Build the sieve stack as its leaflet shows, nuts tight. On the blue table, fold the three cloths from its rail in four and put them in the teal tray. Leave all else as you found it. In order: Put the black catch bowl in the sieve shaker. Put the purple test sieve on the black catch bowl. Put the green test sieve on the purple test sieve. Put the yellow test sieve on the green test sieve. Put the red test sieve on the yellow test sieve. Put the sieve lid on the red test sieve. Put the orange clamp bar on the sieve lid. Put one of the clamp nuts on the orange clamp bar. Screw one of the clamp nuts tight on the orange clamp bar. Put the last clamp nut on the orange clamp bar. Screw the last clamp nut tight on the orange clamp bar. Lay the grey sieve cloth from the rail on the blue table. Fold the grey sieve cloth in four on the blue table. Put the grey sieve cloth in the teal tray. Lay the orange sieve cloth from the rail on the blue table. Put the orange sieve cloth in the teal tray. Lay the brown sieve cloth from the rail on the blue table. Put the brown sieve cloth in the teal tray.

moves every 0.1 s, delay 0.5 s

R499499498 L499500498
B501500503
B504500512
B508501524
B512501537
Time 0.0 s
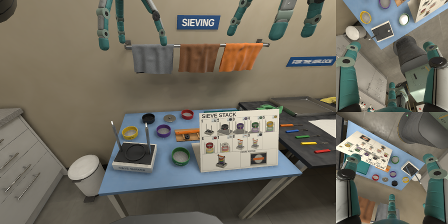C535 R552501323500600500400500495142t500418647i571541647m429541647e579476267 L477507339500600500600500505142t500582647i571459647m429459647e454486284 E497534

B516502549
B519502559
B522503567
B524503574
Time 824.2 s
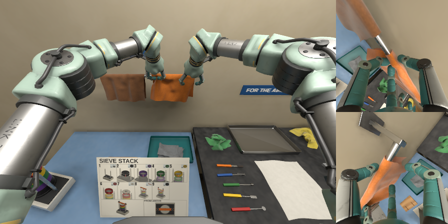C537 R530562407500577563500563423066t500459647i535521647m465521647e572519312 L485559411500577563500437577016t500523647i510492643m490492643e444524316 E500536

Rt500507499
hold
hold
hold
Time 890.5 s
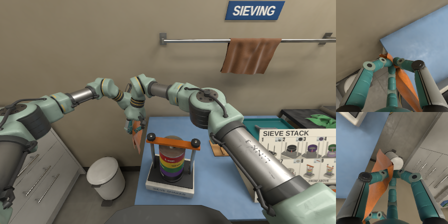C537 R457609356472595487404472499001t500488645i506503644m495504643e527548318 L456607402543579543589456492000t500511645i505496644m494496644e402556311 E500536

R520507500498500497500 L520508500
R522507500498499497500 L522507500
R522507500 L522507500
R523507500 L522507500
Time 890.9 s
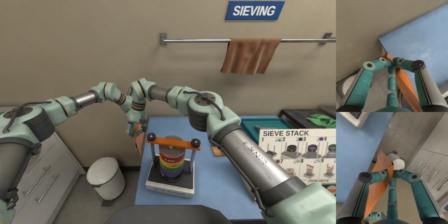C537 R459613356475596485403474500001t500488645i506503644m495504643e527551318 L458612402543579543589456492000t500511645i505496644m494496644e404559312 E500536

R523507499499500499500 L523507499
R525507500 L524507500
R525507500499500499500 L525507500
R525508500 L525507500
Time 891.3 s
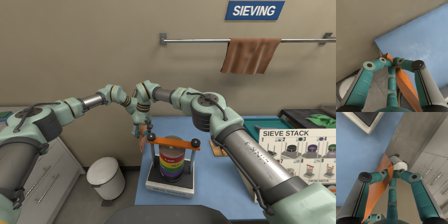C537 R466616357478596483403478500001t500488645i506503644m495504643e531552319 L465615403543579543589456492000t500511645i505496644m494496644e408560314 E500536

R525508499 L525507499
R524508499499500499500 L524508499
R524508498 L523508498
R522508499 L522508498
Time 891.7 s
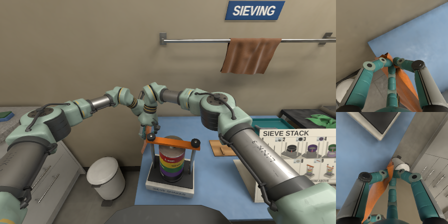C537 R474619357479596482402478500001t500488645i506503644m495504643e539552321 L473618403543579543589456492000t500511645i505496644m494496644e413562316 E500536

R522509498 L521508498
R521509498 L522508498
R521509498 L521509498
R521509499 L521509498
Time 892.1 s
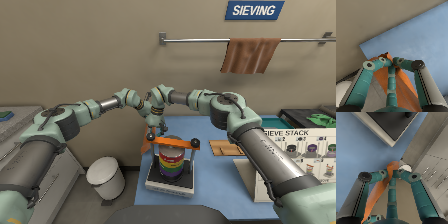C537 R482622357480596481402479500001t500488645i506503644m495504643e546553322 L481621403543579543589456492000t500511645i505496644m494496644e419564318 E500536

R520510499 L519509498
R520510498 L519509498
R517509498 L517508498
R515507498 L515506498
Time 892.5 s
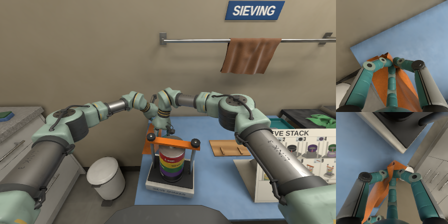C537 R490626357480596481402479500001t500488645i506503644m495504643e554555322 L489625403543579543589456492000t500511645i505496644m494496644e425565320 E500536

R511505498 L511504498
R508504499 L508503498
R505502499
hold
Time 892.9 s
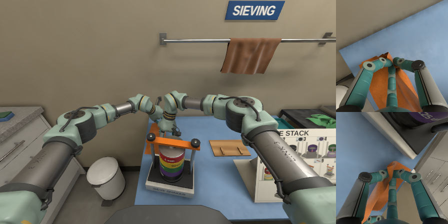C537 R497630357480596481402479500001t500488645i506503644m495504643e560557322 L495628403543579543589456492000t500511645i505496644m494496644e430568321 E500536

L500499498
hold
hold
hold
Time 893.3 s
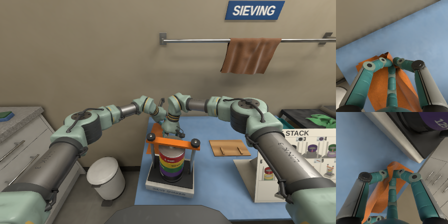C537 R500632357480596481402479500001t500488645i506503644m495504643e562558322 L499630403543579543589456492000t500511645i505496644m494496644e433569321 E500536

hold
R499498499
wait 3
R502501498 L502499498
R504503498501500501500 L505501498500501500500
R508505498 L508503498
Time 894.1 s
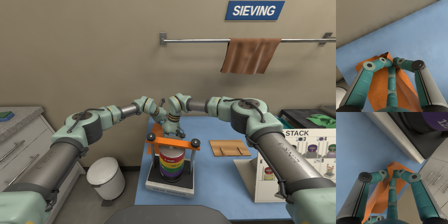C537 R500632358480596481402479500001t500488645i506503644m495504643e562558322 L499631403543579543589456492000t500511645i505496644m494496644e433569321 E500536

R510506498 L510505497
R513508498 L513506497
R515510498 L514508497501500500500
R516510497 L516508496
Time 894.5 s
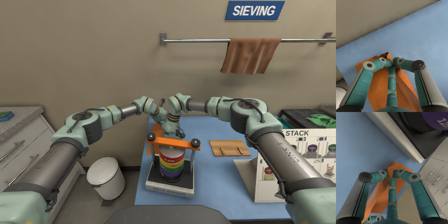C537 R500632358480596481402479500001t500488645i506503644m495504643e563558322 L499631403543579543589456492000t500511645i505496644m494496644e434569321 E500536

R516509497 L516508496
R515508497 L515507496
R515507498 L515506497
R515506498 L515506497
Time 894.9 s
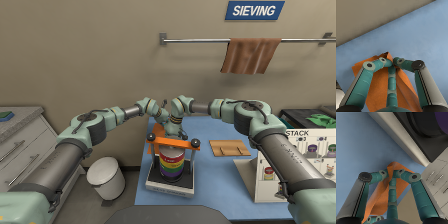C537 R504635357479596482402479500001t500488645i506503644m495504643e567560322 L503633403543579543589456491000t500511645i505496644m494496644e438571321 E500536

R514505497 L514505497
R512504497 L512504496
R510503498 L509502497
R507501498 L507501497
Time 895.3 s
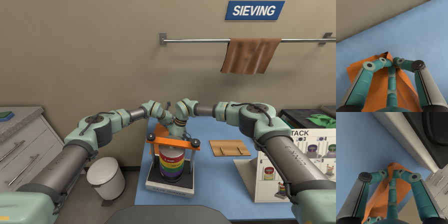C537 R509639357479596482402479500001t500488645i506503644m495504643e571562321 L509637402543579543589456491000t500511645i505496644m494496644e442573321 E500536

R506500498 L505500497
hold
R502499499
L500498498
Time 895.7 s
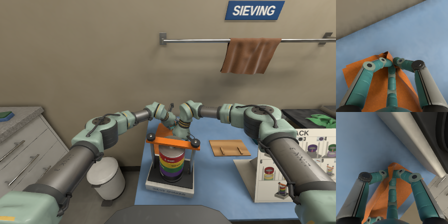C537 R514641356479596482402479500001t500488645i506503644m495504643e575563320 L513639402543579543589456491000t500511645i505496644m494496644e447575321 E500536

hold
hold
hold
hold
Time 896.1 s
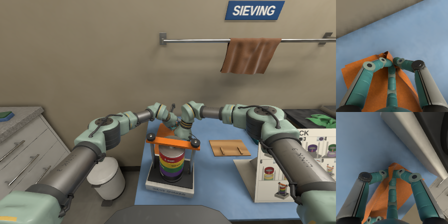C537 R515641356479596482402479500001t500488645i506503644m495504643e576563320 L514639402543579543589456491000t500511645i505496644m494496644e448575321 E500536

L500498497
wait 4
R501499499 L501498498
R502499499t500507497i493497496m506495496 Lt500493497i494505496m507505496
R503498499t500501500i502502501m497500501 L502498498t500500499i503500500m499500500
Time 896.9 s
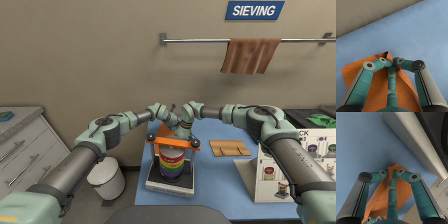C537 R515641356479596482402479500001t500488645i506503644m495504643e576563320 L515639402543579543589456491000t500511645i505496644m494496644e448575321 E500536

Rt500496501i507505503m492503503 L502498497t500504501i509496502m493496502
R502498498t500494501i509506503m490505503 L502497497t500506501i510495503m491495503
R501498498t500492501i510506502m490505502 L502497497t500508502i510495503m490495503
R502498498t500496501i505503501m494503501 Li506497501m494497501
R502497499t500496500i505503500m495503500 L501497498t500505500i505498500m495497500
R502497499t500496500 L501497498
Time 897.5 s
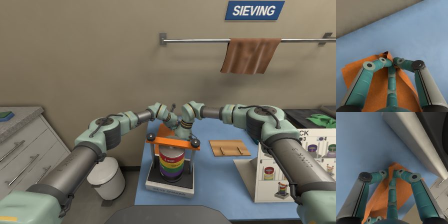C537 R516641357479596482402479500003t500488645i507504644m493505644e576563320 L515639402543579543589456491003t500512645i507496644m493496644e449575321 E500536

R501497499t500495500i504502500m496502500 L502497498t500504500i504498500m496498500
R501497499i503502500m497502500 L502497498t500504500i503498500m496498500
R502497499t500496500i504502500m496502500 L501496498t500505500i504497500m495497500
R502496499t500497500i504502500 L501495498
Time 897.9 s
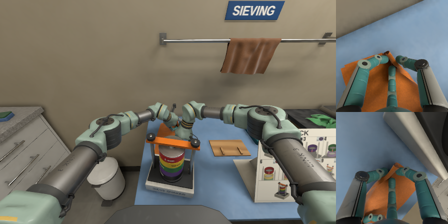C537 R517641356479596482402479500023t500481647i517510647m483510647e577563320 L516639402543579543589456491023t500520647i517490647m483490647e449575321 E500536

R502493498t500495500i505503500m496503500 L501492498t500504500i504497500m496498500
R501489498 L501489498t500504500i504498500m497498500
R501484498t500495500i504502500m495503500 L501484498t500504500i505498500m496498500
R501480499i503502500 L501480498t500503500i504498500
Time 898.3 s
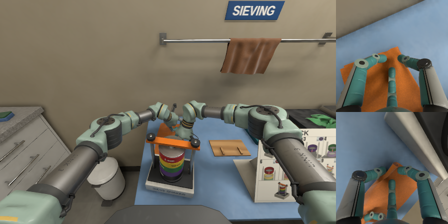C537 R517641356479596482402479500032t500476647i521512647m479512647e577562320 L517638402543579543589456491032t500525647i521488646m479488647e450575321 E500536

R501479499t500496500i504502500m495502500 L500479498t500504500i504498500m496498500
R501481499t500497500 L501481497m497498500
R501488498m498501500 L500487497
Li501499500
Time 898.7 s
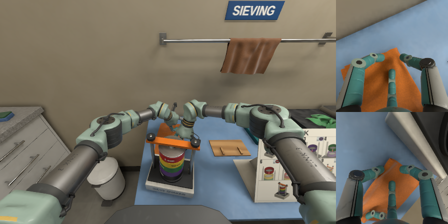C537 R518638356479596482402479500043t500470647i526515647m475515647e578560319 L517636402543579543589456491043t500530647i525485646m475485647e450573321 E500536

hold
hold
R500496499502493501500t500499500i501501500m499501500 L498495498497497500500t500501500i501499500m499499500
R500494500504486501500t500498500i502501500m498501500 L496493498495494499500t500503500i502499500m498499500
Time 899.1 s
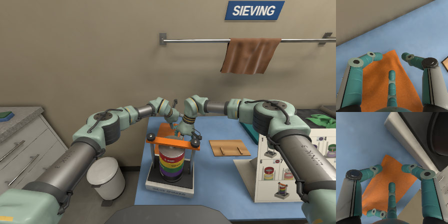C537 R518632356479596482402479500052t500466647i529517647m470517647e579557319 L517630402543579543589456491052t500534647i529483646m471483647e448569322 E500536

R501491502506481501500 L494490497493491499500t500502500
R501492503506480501500t500498500i502501500m498501500 L491491496493491499500t500502500i502499500m498499500
R501491504506480501500t500498500 L487490496493491499500
R501492505506480502500t500498500i502501500m498501500 L484491495493491499500t500502500i502499500m498499500
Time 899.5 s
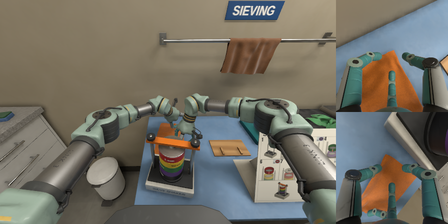C537 R518631356479596482402478498053t500465647i530517647m470517647e580556319 L517629402543579543589456492054t500535647i530483646m470482647e448568322 E500536

R501492507506480502500t500498500 L482492495493491499500t500502500
R501494508506480501500t500498500i502502500m498501500 L480492494493491499500t500503500i502499500m498499500
R501494509506480501500i502501500 L479493494493491499500t500502500
R501494509506480501500t500498500i502501500m498501500 L478493493493491499500t500502500i502499500m498499500
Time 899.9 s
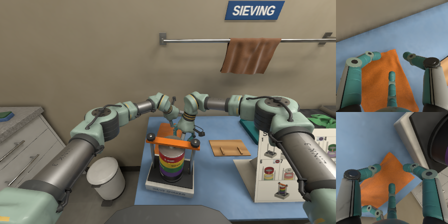C537 R519629358482597484406478474058t500463647i532518647m468518647e579554319 L515626401539582541589455505059t500537647i532481646m468481647e448565322 E500536

R501494509506480501500 L477494493493491499500
R500495509506480501500t500498500i502501500m498502500 L478494493493491499500t500502500i502499500m498499500
R500496509506480501500t500498500m498501500 L478495493493491499500m498499500
R500496509505480501500t500498500i502502500m498501500 L480496493493491499500t500502500i502499500m498499500
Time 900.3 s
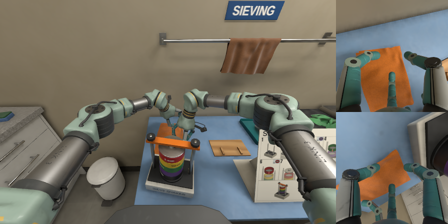C537 R519627361483598486416479451063t500460647i534520647m466519647e577552320 L508624400536585538587455518063t500540647i534480646m466480647e443562323 E500536

R501497509506480501500t500498500i502501500m498501500 L481497493493491499500i502499500m498499500
R500497508505479501500 L483497493493491499500
R500498508505480501500 L484497493493491501500t500501500
R499498508504480500500t500499500i501501500 L486498493493490503500t500501500i501499500
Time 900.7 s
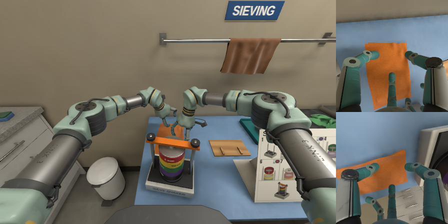C537 R520626365485598489430482431067t500458647i536521647m464521647e575551320 L501623398534588534584456532067t500542647i536479646m464479647e438560322 E500536

R500499507504481499500 L487499492492490504500t500501500
R500499507503480498500 L488500492492490504500
R499500507503480498500 L487500492493491504500
R498500507503480498500t500499500i501500500m499501500 L488500492493491504500t500501500i501500500m499499500
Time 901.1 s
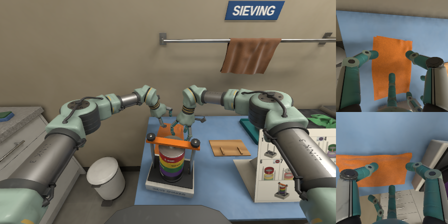C537 R520625368486599491450486415070t500457647i537521647m462522647e573551321 L494622396531590530579458544070t500543647i537479646m463478647e434558322 E500536

R498500507503480499500 L487501491493491505500
R498500507503481499500 L488501491493491505500m499499500
R499501508503481498500 L488502491493491505500
R498501507503481498500t500499500i501501500m499501500 L488502491493490504500t500501500i501499500m499499500
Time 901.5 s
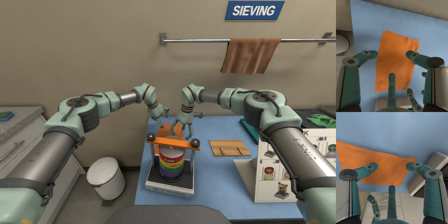C537 R520625371490599492472490405072t500456647i538522647m462522647e569551321 L490623394523594525575466557071t500544647i538478646m463478647e435556322 E500536

R497501507503480498500 L489503490493490504500
R497501507503480499500m499500500 L489503489493490504500m499500500
R497502508504480498500 L490504489493491505500
R497503508504480498500t500499500m499500500 L490504489493491505500t500501500m499500500
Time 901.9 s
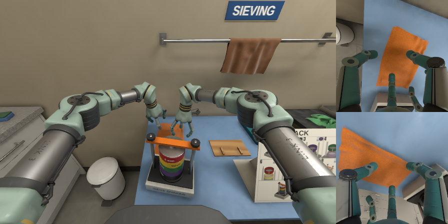C537 R519626374493600494495493400073t500455647i539522647m462522647e564551322 L485624391515597519570476567073t500544647i538478646m462478647e436554322 E500536

R497503508504480498500 L490506489493491504500
R497503507503481499500 L489506489493491504500
R497503506503483499500 L491506490494492504500
R497503505502485499500 L493505491495493504500
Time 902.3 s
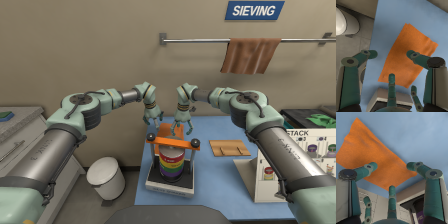C537 R519627378496600496518496402075t500455647i539523647m461523647e559552322 L481625388509599512562485577074t500545647i539477646m461477647e438554322 E500536

R498502503502489499500 L495503492496494503500
R498502502501492499500 L496502493497496502500
R499500500501495499500 L497501496498497501500
hold
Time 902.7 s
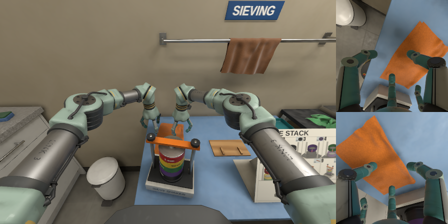C537 R518628381498600499541500409075t500454647i539523647m460523647e555554322 L478628384503600505554495584075t500546647i539477646m461477647e439554322 E500536

L499499498
hold
hold
hold
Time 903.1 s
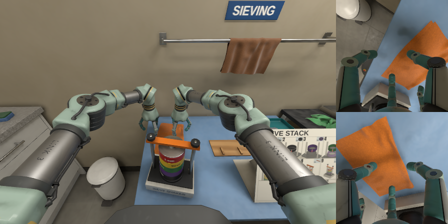C537 R517630383500600500551500414075t500454647i539523647m460523647e552555322 L476629383500600501549499587075t500546647i539477646m461477647e441555322 E500536

hold
hold
L499499499
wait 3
R502499497500501500500 L503499498500501500500
R505499497500502500500 L506499498500502500500
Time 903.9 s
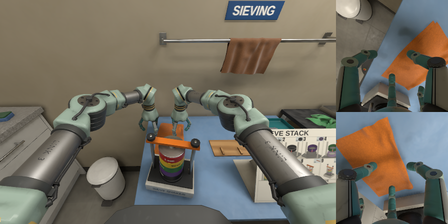C537 R517630383500600500552500414075t500454647i539523647m460523647e552555322 L476629383500600500549500587075t500546647i539477646m461477647e441555323 E500536

R508500496500503500500 L510500499500504500500
R511500495500504500500 L513500499500504500500
R513501494500505500500 L517501500500505500500
R515500494500506500500 L519501500500506500500
R516500494500506500500 L519502500500507500500
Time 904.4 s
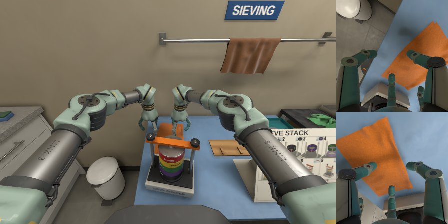C537 R517630382500600500551500414075t500454647i539523647m460523647e553555322 L476629383500600500549500587075t500546647i539477646m461477647e442555323 E500536

R514500494500506500500 L517501500500506500500
R511500495500505500500 L513500500500504500500
R507500496 L509499499500503500500
R504499497500502500500 L505499498
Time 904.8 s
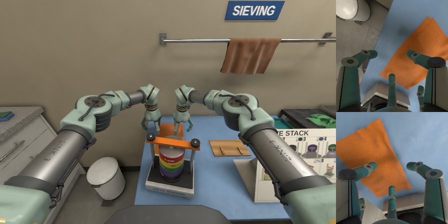C537 R521630381500600500547500412075t500454647i539523647m460523647e558554322 L481630383500600500553500585075t500546647i539477646m461477647e448557323 E500536

hold
hold
hold
hold
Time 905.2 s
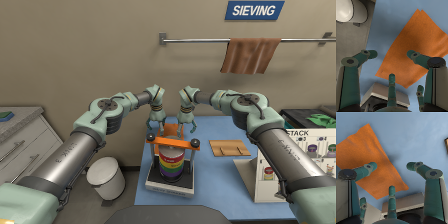C537 R526631380500600500541500409075t500454647i539523647m460523647e563553322 L487631384500600500559500581075t500546647i539477646m461477647e455559322 E500536

hold
hold
L498499496
hold
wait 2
